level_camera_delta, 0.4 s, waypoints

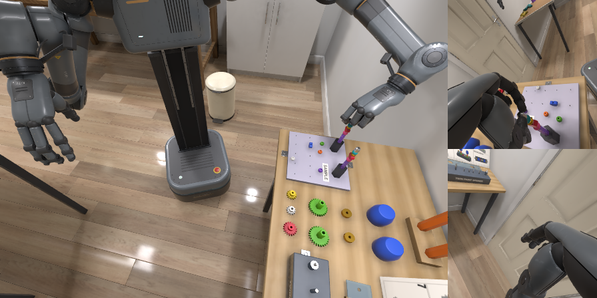R -355 361 300, 0 100 0, 21 0 -98, 96, tips 17 -13 122, 29 106 123, 6 107 125, -18 107 121. L 384 489 441, -6 100 -2, 89 7 46, 1, tips 17 -33 107, 25 -55 109, 6 -45 63, -14 -42 57. Base. Camera 639, -2 81 58, 100 2 0

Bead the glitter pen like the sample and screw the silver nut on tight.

R500500499500500500500 L499500500502569500499t501497498i500504498m500500500r500500500 B500500500
